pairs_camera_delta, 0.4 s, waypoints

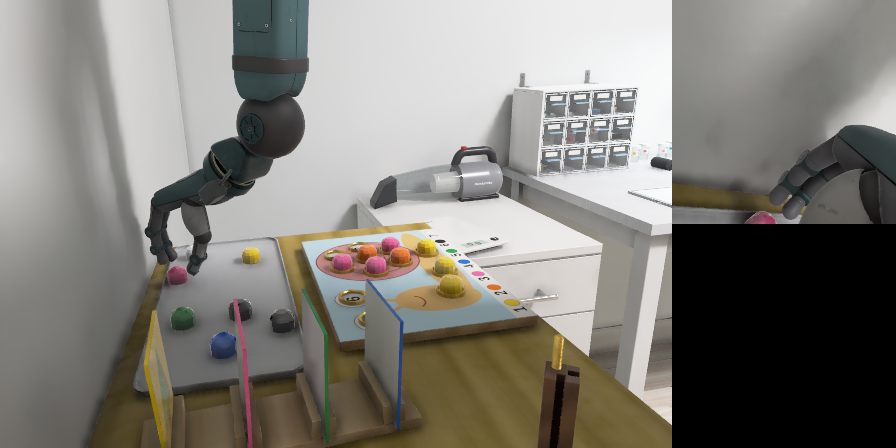R -209 47 691, -14 91 39, -88 -30 38, 31, tips 15 24 124, 21 70 125, 4 69 126. Camera 1085, -4 -95 -30

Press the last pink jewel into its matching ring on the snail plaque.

position x=+3 y=+13 z=+2 rotation rx=-0.8 ry=+0.5 rz=-1.3 grip=+1 thumb thumb_x=+0 thumb_y=+0 thumb_z=+0 index index_x=+0 index_y=+0 index_z=+0 middle middle_x=+0 middle_y=+0 middle_z=+0
